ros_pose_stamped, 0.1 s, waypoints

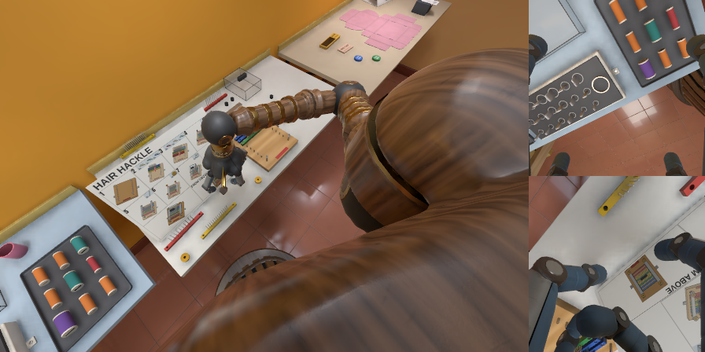R 462 -123 120, 13 3 -99, 96 26 13, 0, tips 0 -30 179, 70 0 179, 0 -26 114, -70 0 179. L 413 621 335, 0 0 -100, 50 -87 0, 195, tips 0 110 179, 110 0 179, 0 -110 179, -110 0 179. Base. Camera 88 -35 766, 40 -27 -88, -56 -83 0
right_pose: {position: {x: 0.4619, y: -0.1233, z: 0.1201}, orientation: {x: 0.604, y: 0.794, z: 0.051, w: 0.044}}
right_gripper: {position: 0.0000}
right_thumb: {thumb_x: 0.0000, thumb_y: -0.0298, thumb_z: 0.1785}
right_index: {index_x: 0.0695, index_y: -0.0001, index_z: 0.1788}
right_middle: {middle_x: 0.0000, middle_y: -0.0259, middle_z: 0.1135}
right_ring: {ring_x: -0.0701, ring_y: -0.0001, ring_z: 0.1792}
left_pose: {position: {x: 0.4134, y: 0.6213, z: 0.3353}, orientation: {x: 0.966, y: 0.258, z: 0.000, w: 0.001}}
left_gripper: {position: 0.1954}
left_thumb: {thumb_x: 0.0000, thumb_y: 0.1097, thumb_z: 0.1788}
left_index: {index_x: 0.1098, index_y: 0.0000, index_z: 0.1788}
left_middle: {middle_x: 0.0000, middle_y: -0.1098, middle_z: 0.1788}
left_ring: {ring_x: -0.1098, ring_y: 0.0000, ring_z: 0.1788}
base: {forward: 0.0000, left: 0.0000, turn_left: 0.000}

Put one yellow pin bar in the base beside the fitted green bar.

right_pose: {position: {x: 0.4193, y: -0.0653, z: 0.1200}, orientation: {x: 0.603, y: 0.796, z: 0.041, w: 0.031}}
right_index: {index_x: 0.0704, index_y: -0.0002, index_z: 0.1792}
right_middle: {middle_x: 0.0000, middle_y: -0.0260, middle_z: 0.1133}
right_ring: {ring_x: -0.0699, ring_y: -0.0001, ring_z: 0.1792}
left_pose: {position: {x: 0.4133, y: 0.6212, z: 0.3362}, orientation: {x: 0.967, y: 0.254, z: -0.002, w: 0.000}}
base: {forward: 0.0002, left: 0.0003, turn_left: 0.000}
